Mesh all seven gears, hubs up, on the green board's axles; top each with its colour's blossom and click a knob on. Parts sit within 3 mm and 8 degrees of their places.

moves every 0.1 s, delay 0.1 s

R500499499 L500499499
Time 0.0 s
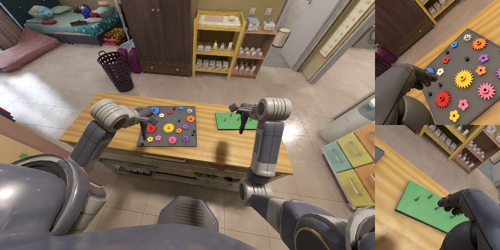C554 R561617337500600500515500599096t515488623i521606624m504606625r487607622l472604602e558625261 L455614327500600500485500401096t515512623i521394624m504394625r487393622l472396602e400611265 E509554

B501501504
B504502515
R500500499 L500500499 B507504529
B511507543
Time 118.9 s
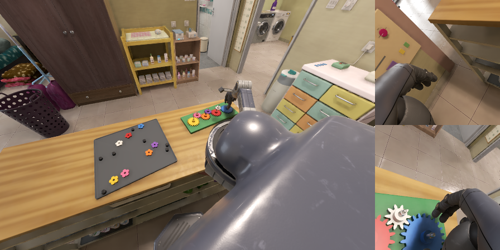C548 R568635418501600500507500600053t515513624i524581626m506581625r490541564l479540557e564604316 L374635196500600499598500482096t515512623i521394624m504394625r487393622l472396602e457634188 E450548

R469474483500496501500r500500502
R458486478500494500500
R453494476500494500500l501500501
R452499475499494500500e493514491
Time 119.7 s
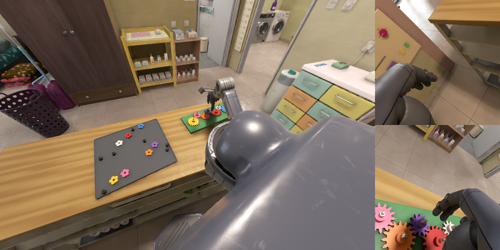C548 R532626400500600501492499600058t515510624i524583626m506583625r490540566l479540559e561611311 L374635196500600499598500482096t515512623i521394624m504394625r487393622l472396602e457634188 E450548

R452499475499494500500e487508499
R452500476500494500500e488507501
R452500475500494500500
R453499475500494500500
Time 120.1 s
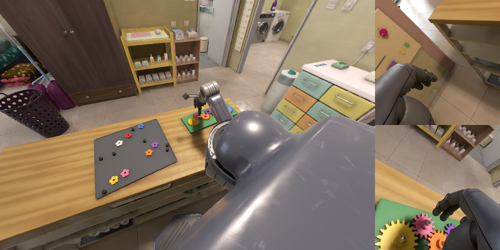C548 R511626390500600500484500599058t515510624i524583626m506583625r490540566l479540559e556615310 L374635196500600499598500482096t515512623i521394624m504394625r487393622l472396602e457634189 E450548

R453499475500495501500
R453499475500495501500e486502507
R453499474499494500500e486500509
R454499472499494500500e484500510
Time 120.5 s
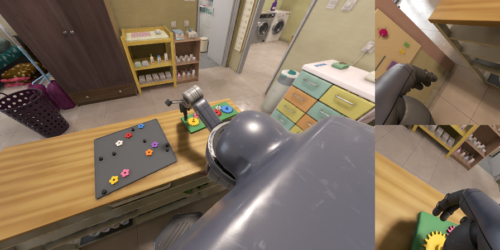C548 R493626380500600501477499597058t515510624i524583626m506583625r490540566l479540559e549617312 L374635196500600499598500482096t515512623i521394624m504394625r487393622l472396602e457634188 E450548

R455500470500494500500e483501509
R457499469500494500500e482500509
R457499468500494500500e480499509
R458499467500494500500e478499509
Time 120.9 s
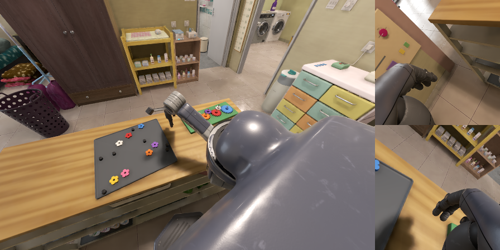C548 R471626366500600500467500594058t515510624i524583626m506583625r490540566l479540559e542617316 L374635196500600499598500482096t515512623i521394624m504394625r487393622l472396602e458634189 E450548

R460500465500494500500e477499509
R461499464500494501500e476498509
R462499462500494501500e474497508
R464499461500494500500e472497507
